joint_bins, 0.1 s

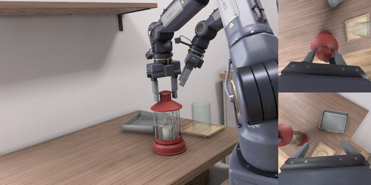R joints 4 23 -3 100 3 34 132, 542 -234 215, 40 28 -88, 57 -82 0, 110. L joints -58 54 -44 82 18 64 171, 478 -29 198, 0 0 -100, -42 -91 0, 61. Torso joints 559. Base. Camera -114 749 413, 66 -72 -19, -74 -66 -9

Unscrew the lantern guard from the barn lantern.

128 128 128 128 128 128 128 255 128 128 128 129 128 128 128 141 128 128 128 128
